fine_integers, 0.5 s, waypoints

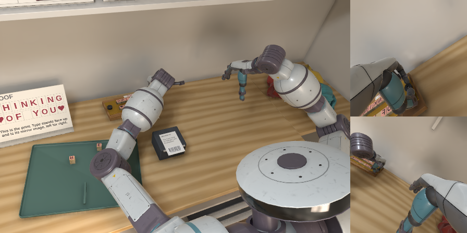R 720 -283 246, 0 0 -100, 100 0 0, 119, tips 21 -14 152, 30 130 154, 6 130 155. L 974 -14 29, 7 0 -100, -100 1 -7, 9, tips 31 -36 134, 27 -75 136, 9 -56 79. Base. Camera -14 418 1018, 60 -35 -72, -39 -91 12
71966,-28257,24555,22210,22218,14,11900,2128,-1357,15191,2995,12961,15360,574,13030,15450,97355,-1434,2868,-21713,22034,-747,947,3132,-3555,13398,2743,-7492,13560,883,-5593,7853,0,0,0

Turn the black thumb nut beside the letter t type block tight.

71992,-28219,24554,22215,22217,-5,11900,2125,-1353,15192,2996,12954,15362,572,13023,15453,97427,-1047,2472,-19809,23901,-789,0,2424,-5450,12389,3063,-5626,12457,883,-5497,7930,-7,-8,-5
